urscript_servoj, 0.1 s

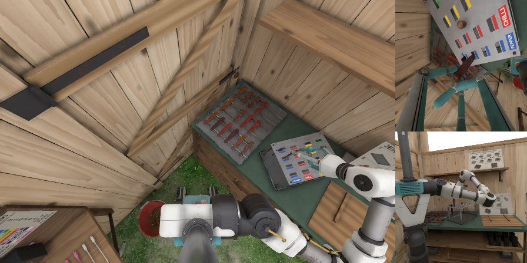R joints 125 130 -84 126 -78 95 44, 272 -472 290, 56 15 -82, -62 73 -29, 44, tips 0 -19 200, -38 -22 122, -20 12 200. Torso joints 390. Base. Camera 48 -12 1033, 42 0 -91, -1 -100 -1
servoj([2.1760, 2.2708, -1.4621, 2.1974, -1.3600, 1.6529, 0.7708])
rq_move(190)
set_thumb([0.000, -0.019, 0.200])
set_index([-0.038, -0.022, 0.122])
set_middle([-0.020, 0.012, 0.200])
set_torso([0.390])
set_base([0.000, 0.000, 0.0000])

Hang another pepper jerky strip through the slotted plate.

servoj([2.1754, 2.2824, -1.4723, 2.2048, -1.3665, 1.6440, 0.7651])
rq_move(212)
set_thumb([0.000, -0.017, 0.199])
set_middle([-0.017, 0.009, 0.199])
